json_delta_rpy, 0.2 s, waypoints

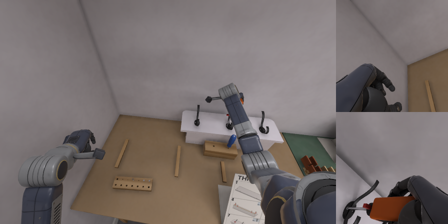R 605 -499 1147, -19 -44 -88, 88 -47 4, 34, tips 0 21 122, 22 67 124, 4 72 125, -13 62 120, -27 66 109. L 461 212 1215, 26 0 -97, -97 -1 -26, 13, tips 15 -27 124, 15 -67 126, 6 -43 74, -10 -41 66, -22 -39 60. Base. Camera 113 -17 1707, 69 -14 -71, -20 -98 0

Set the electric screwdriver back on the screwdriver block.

{"right": {"position": {"x": -1.2, "y": -1.4, "z": 14.3}, "rotation": {"roll": 0.4, "pitch": 0.0, "yaw": -0.7}, "grip": 0.21, "thumb": {"thumb_x": 16.0, "thumb_y": 39.0, "thumb_z": -12.0}, "index": {"index_x": -2.0, "index_y": -18.0, "index_z": -5.0}, "middle": {"middle_x": 0.3, "middle_y": -12.4, "middle_z": -3.7}, "ring": {"ring_x": 0.0, "ring_y": -0.2, "ring_z": -0.1}, "little": {"little_x": 0.1, "little_y": -0.8, "little_z": 0.0}}, "left": {"position": {"x": 0.1, "y": -0.6, "z": 0.4}, "rotation": {"roll": 0.0, "pitch": -0.1, "yaw": 0.0}, "thumb": {"thumb_x": 0.1, "thumb_y": 0.1, "thumb_z": 0.0}, "index": {"index_x": -0.1, "index_y": 0.3, "index_z": -0.1}, "middle": {"middle_x": -0.1, "middle_y": -0.1, "middle_z": 0.0}, "ring": {"ring_x": 0.0, "ring_y": -0.1, "ring_z": 0.1}, "little": {"little_x": 0.2, "little_y": 0.0, "little_z": 0.0}}, "base": {"forward": 0.0, "left": -0.1, "turn_left": 0.0}}
